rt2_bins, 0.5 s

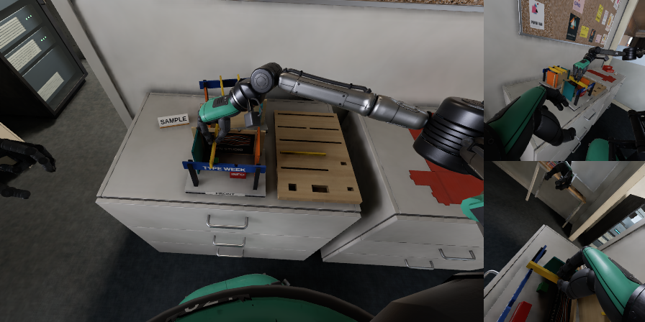R 499 -48 880, 2 10 -100, 34 93 10, 1, tips 14 36 124, 23 52 126, 5 53 125, -10 43 55, -22 41 51. L 414 312 949, -42 -64 -64, -74 65 -17, 45, tips 15 -17 125, 24 -77 125, 6 -77 126, -10 -41 66, -21 -39 60. Base. Head -14 50. Camera 114 -19 1319, 55 -16 -82, -25 -97 2

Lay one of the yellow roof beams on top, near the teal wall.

0 128 127 121 128 128 128 255 128 128 128 128 128 128 128 128 128 128 128 128 128 128 128 128 128 128 128 128 128 136 128 128 128 128 128 128 128 128 128 128 128 128 128 128 128 128 128 128 128 128
